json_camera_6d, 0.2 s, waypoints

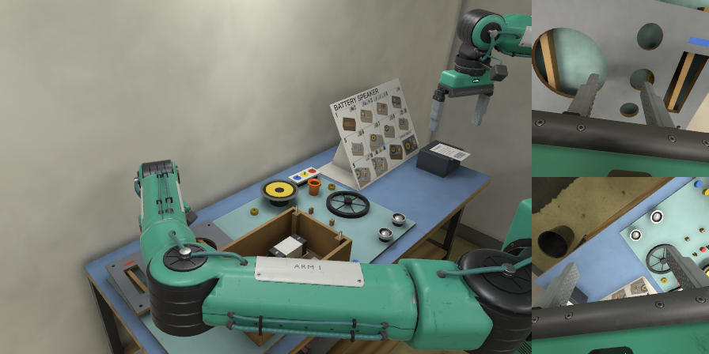R 444 -127 922, 0 86 51, -95 16 -26, 110. L -229 180 956, 0 86 51, -77 33 -54, 53. Base. Camera 716, 0 -86 -51
{"right": {"position": [0.444, -0.127, 0.922], "rotation": [0.304, 0.487, -0.818, -0.953, 0.157, -0.261], "gripper": 0.110}, "left": {"position": [-0.229, 0.180, 0.956], "rotation": [0.635, 0.395, -0.664, -0.773, 0.329, -0.543], "gripper": 0.053}, "base": [0.000, 0.000, 0.000]}

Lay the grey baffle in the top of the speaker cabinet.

{"right": {"position": [0.445, -0.127, 0.923], "rotation": [0.304, 0.488, -0.818, -0.953, 0.155, -0.262], "gripper": 0.110}, "left": {"position": [-0.228, 0.180, 0.955], "rotation": [0.635, 0.396, -0.664, -0.773, 0.326, -0.545], "gripper": 0.053}, "base": [0.000, 0.000, 0.000]}
